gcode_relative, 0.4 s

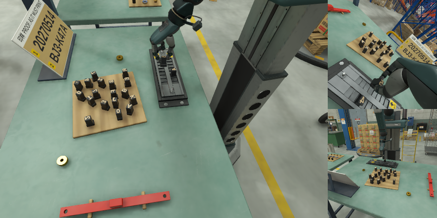R 349 -1 114, -13 3 -99, 99 -10 -13, 7, tips 16 32 124, 16 62 125, 7 45 62. Base. Camera 508 550 555, -18 -57 -80, -97 25 4

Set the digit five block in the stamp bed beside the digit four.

G91 G1 X-3.1 Y-1.5 Z-13.3 A-1.0 B-0.2 C1.9 S0.0
